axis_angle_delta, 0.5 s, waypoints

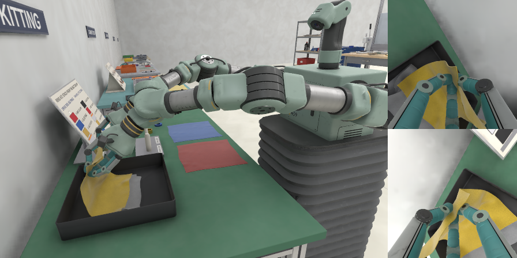R 812 -81 158, 74 -1 -67, -67 1 -74, 0, tips 0 -7 148, 5 6 148, -6 7 149. L 815 84 158, 74 -1 -67, 67 -1 74, 0, tips 0 9 147, 6 -3 148, -5 -4 147. Base. Camera 664 689 481, -21 -91 -37, -97 24 -5

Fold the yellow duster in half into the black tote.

right position: 2.6 0.0 -2.6; rotation: -0.09 -1.00 0.00 3.7; gripper: 1.9; thumb: 0.0 2.1 -1.3; index: -2.1 -1.6 -1.7; middle: 2.4 -1.7 -1.9
left position: 2.6 -0.1 -2.6; rotation: -0.06 -1.00 -0.01 3.7; gripper: 1.6; thumb: 0.0 -1.8 -1.0; index: -2.3 1.3 -1.7; middle: 2.2 1.4 -1.6
